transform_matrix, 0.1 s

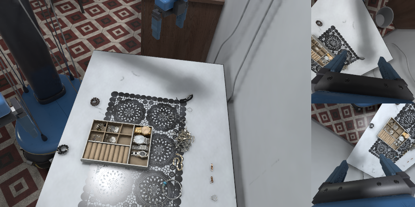R 630 -203 326, 0 0 -100, 0 100 0, 94. L 474 351 248, 0 0 -100, 0 100 0, 94. Camera 944 -126 745, -42 41 -81, 63 77 6
right matrix: -1.000 0.000 0.002 0.630 0.000 1.000 0.000 -0.203 -0.002 0.000 -1.000 0.326; gripper: 0.094
left matrix: -1.000 -0.001 0.002 0.474 -0.001 1.000 0.001 0.351 -0.002 0.001 -1.000 0.248; gripper: 0.094

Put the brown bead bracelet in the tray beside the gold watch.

right matrix: -0.999 -0.044 0.029 0.620 -0.044 0.999 0.005 -0.191 -0.029 0.003 -1.000 0.322; gripper: 0.054
left matrix: -0.999 -0.053 0.002 0.480 -0.053 0.999 0.001 0.352 -0.002 0.001 -1.000 0.248; gripper: 0.054
